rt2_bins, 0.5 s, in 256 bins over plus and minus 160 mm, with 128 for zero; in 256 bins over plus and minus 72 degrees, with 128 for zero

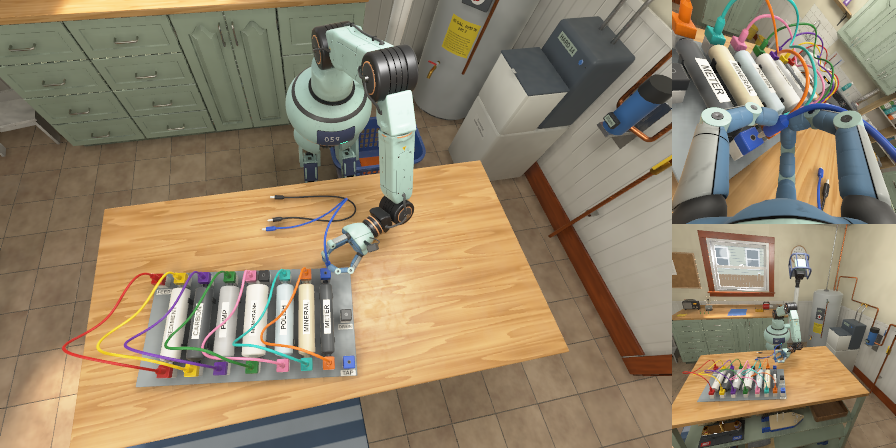R 612 -137 124, 44 -88 -18, -86 -47 20, 9, tips 0 -16 134, 8 9 132, -6 9 131. Base. Camera 884 -197 937, -42 12 -90, 19 98 4

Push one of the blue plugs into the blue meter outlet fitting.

0 132 121 119 127 131 127 255 128 128 128 128 128 128 128 128 128 128 128 128
